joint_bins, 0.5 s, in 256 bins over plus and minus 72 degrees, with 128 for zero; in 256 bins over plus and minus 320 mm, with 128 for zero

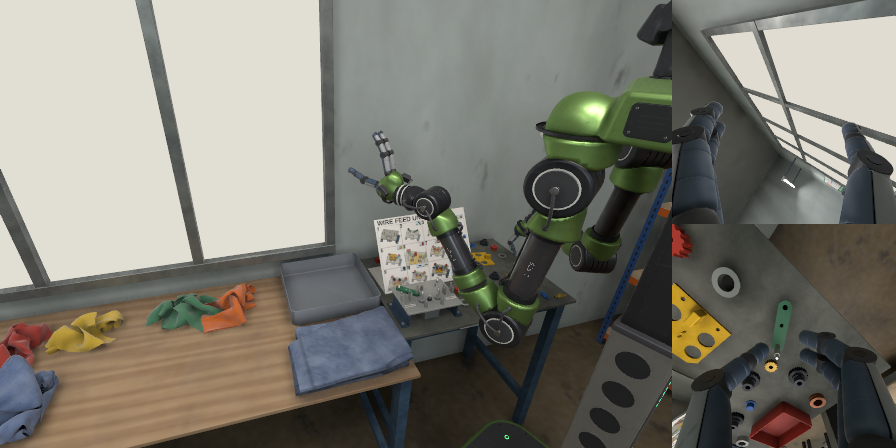R joints 44 3 96 36 -85 112, 428 -467 86, -3 0 -100, -90 -43 3, 33, tips 0 -26 146, 12 25 147, -12 25 147. L joints 13 0 144 1 -55 0, 561 324 631, 77 16 62, 60 13 -79, 126, tips 0 75 145, 12 -74 147, -12 -74 147. Torso joints 729. Base. Camera -204 971 924, 73 -52 -45, -58 -81 -1

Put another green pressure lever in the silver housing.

128 128 126 128 130 127 67 128 128 128 128 128 128 128 128 128 128 128 128 128 128 128 255 128 128 128 128 128 128 128 128 128 128 128 128 128
